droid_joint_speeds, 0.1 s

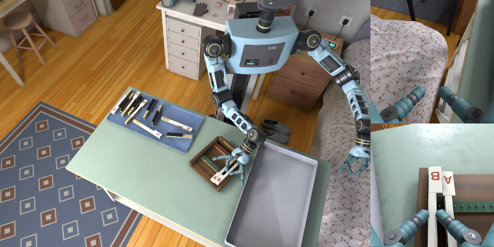R joints 23 -9 -19 82 -45 -89 155, 579 -205 72, 44 -57 -69, -78 -63 3, 112, tips 19 -88 118, 19 88 118, -19 12 132, -19 -12 132. L joints 38 51 -35 79 -121 48 -90, 663 368 124, 70 -15 -69, -20 -98 1, 112, tips 19 88 119, 19 -88 119, -19 -17 132, -19 17 131. Torso joints 736. Base. Camera 1061 -457 1254, -55 5 -83, 9 100 0

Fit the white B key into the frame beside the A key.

[0.00, 0.00, 0.01, 0.02, 0.01, -0.01, -0.01, 0.00, 0.000, 0.000, 0.000, 0.000, 0.000, 0.000, 0.000, 0.000, 0.000, 0.000, 0.000, 0.000, 0.00, 0.00, 0.00, 0.00, 0.00, 0.00, 0.00, 0.00, 0.000, 0.000, 0.000, 0.000, 0.000, 0.000, 0.000, 0.000, 0.000, 0.000, 0.000, 0.000, 0.000, 0.000, 0.000, 0.00]
